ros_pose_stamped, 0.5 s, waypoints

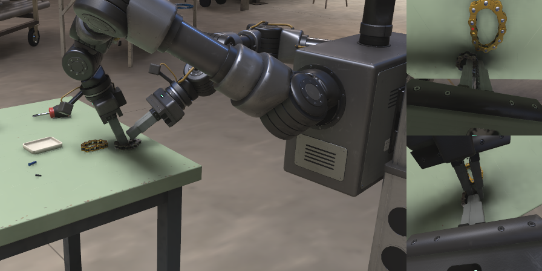R 455 321 29, 36 72 -60, 89 -45 -1, 0. L 470 342 17, -16 -35 -92, 89 -45 1, 8. Camera -474 1112 503, 62 -69 -37, -73 -68 4
right_pose: {position: {x: 0.4551, y: 0.3208, z: 0.0291}, orientation: {x: -0.761, y: -0.467, z: -0.382, w: 0.238}}
right_gripper: {position: 0.0000}
left_pose: {position: {x: 0.4701, y: 0.3421, z: 0.0170}, orientation: {x: 0.836, y: 0.512, z: -0.166, w: 0.109}}
left_gripper: {position: 0.0082}

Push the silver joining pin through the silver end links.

right_pose: {position: {x: 0.4563, y: 0.3210, z: 0.0182}, orientation: {x: -0.760, y: -0.471, z: -0.378, w: 0.240}}
right_gripper: {position: 0.0026}
left_pose: {position: {x: 0.4705, y: 0.3415, z: 0.0174}, orientation: {x: 0.837, y: 0.511, z: -0.166, w: 0.106}}
left_gripper: {position: 0.0054}
